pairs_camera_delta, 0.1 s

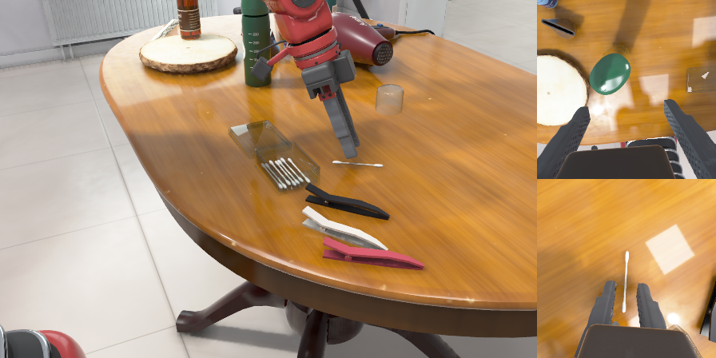R 122 -51 810, 38 83 41, -24 52 -82, 22. L -54 -432 937, 3 85 53, 38 48 -79, 80. Camera 422, -3 -85 -53

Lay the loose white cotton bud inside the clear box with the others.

R: position x=+3 y=+4 z=+1 rotation rx=+0.2 ry=-0.7 rz=-0.9 | L: position x=+0 y=+0 z=+0
